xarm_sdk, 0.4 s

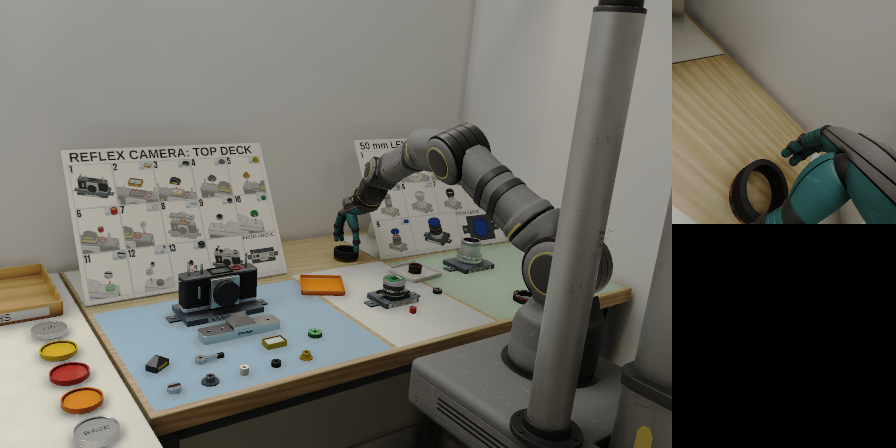R 682 -37 40, 0 0 -100, 100 -8 0, 73, tips 12 -4 104, 17 82 105, 3 82 105. Base. Camera -487 790 499, 80 -54 -28, -55 -84 6
arm.set_servo_cartesian([682.1, -37.1, 40.4, -180.0, -0.2, 85.3])
arm.set_gripper_position(770)
arm.move_thumb(12.2, -3.5, 104.3)
arm.move_index(17.5, 82.1, 105.2)
arm.move_middle(2.9, 82.0, 105.2)
base.move(0.0, 0.0, 0.0)

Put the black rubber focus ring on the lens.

arm.set_servo_cartesian([681.9, -38.2, 31.1, -180.0, -0.2, 85.3])
arm.move_index(17.5, 82.5, 105.2)
arm.move_middle(2.9, 82.2, 105.2)
